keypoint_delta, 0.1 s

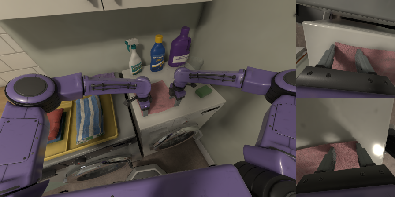R 166 549 408, 0 100 0, 35 0 -94, 54. L -26 549 339, 0 100 0, -31 0 95, 54. Base. Head -8 52. Camera 565, 0 79 61, 100 0 0

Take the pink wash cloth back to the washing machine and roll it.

R500502500501500499501500499 L500503500 B500500500
